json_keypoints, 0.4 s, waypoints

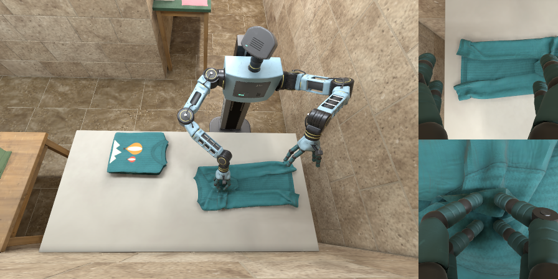R 631 -155 48, 53 0 -85, 0 -100 0, 12, tips 18 -14 132, 19 14 131, -19 14 131, -19 -14 131. L 582 177 401, 53 0 -85, 0 -100 0, 112, tips 18 66 131, 19 -66 131, -19 -66 131, -19 66 131. Base. Camera 845 -268 1226, -40 3 -91, -1 100 3
{"right": {"points": [566.6, -155.0, 149.9, 630.7, -139.3, 48.4, 630.8, -170.9, 48.5], "thumb": [18.5, -13.7, 131.6], "index": [18.6, 14.2, 130.9], "middle": [-18.6, 14.1, 131.0], "ring": [-18.6, -14.0, 131.0]}, "left": {"points": [518.5, 177.5, 503.3, 581.5, 111.6, 401.1, 581.5, 243.3, 401.2], "thumb": [18.3, 66.2, 131.1], "index": [18.6, -66.5, 130.9], "middle": [-18.6, -66.3, 131.0], "ring": [-18.6, 65.9, 131.2]}, "base": [0.0, 0.0, 0.000]}

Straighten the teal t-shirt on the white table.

{"right": {"points": [654.5, -157.4, 150.9, 731.0, -141.7, 58.4, 731.0, -173.4, 58.5], "thumb": [18.5, -13.2, 131.1], "index": [18.6, 13.6, 131.4], "middle": [-18.6, 14.4, 131.1], "ring": [-18.6, -14.3, 131.2]}, "left": {"points": [518.6, 177.7, 503.2, 581.6, 111.9, 401.1, 581.6, 243.6, 401.1], "thumb": [18.3, 65.6, 131.0], "middle": [-18.6, -66.4, 130.9], "ring": [-18.6, 65.6, 130.8]}}
